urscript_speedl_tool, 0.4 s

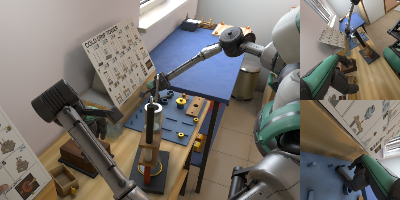R 63 744 1153, 26 92 29, -52 -12 84, 19, tips 15 23 125, 15 71 125, 7 44 74, -9 40 67, -21 39 60. L -117 465 494, 0 100 0, -19 0 -98, 66, tips 15 -6 124, 24 -86 125, 6 -87 126, -10 -40 66, -21 -39 60. Base. Camera 1565, 2 55 83, 100 -4 0

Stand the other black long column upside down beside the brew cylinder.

speedl(in_tool([0.009, -0.005, 0.027, 0.00, 0.00, 0.00]), a=5) # right
rq_move(203) # right
set_thumb([0.000, 0.000, 0.000]) # right
set_index([0.000, 0.000, 0.000]) # right
set_middle([0.000, 0.000, 0.000]) # right
set_ring([0.000, 0.000, 0.000]) # right
set_little([0.000, 0.000, 0.000]) # right
speedl(in_tool([0.000, 0.000, 0.000, 0.00, 0.00, 0.00]), a=5) # left
rq_move(81) # left
set_thumb([0.000, 0.000, 0.000]) # left
set_index([0.000, 0.000, 0.000]) # left
set_middle([0.000, 0.000, 0.000]) # left
set_ring([0.000, 0.000, 0.000]) # left
set_little([0.000, 0.000, 0.000]) # left
set_base([0.000, 0.000, 0.000])
